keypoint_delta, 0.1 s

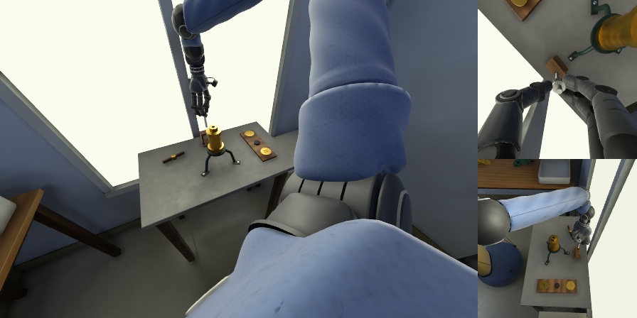R -175 402 736, 0 100 0, -30 0 -96, 16, tips 0 -20 176, 15 19 178, -15 19 178. Base. Camera 607, 0 71 70, 100 0 0

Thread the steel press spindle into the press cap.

R505472487493501486507501513t500514494i500488496m500488495 B500500500
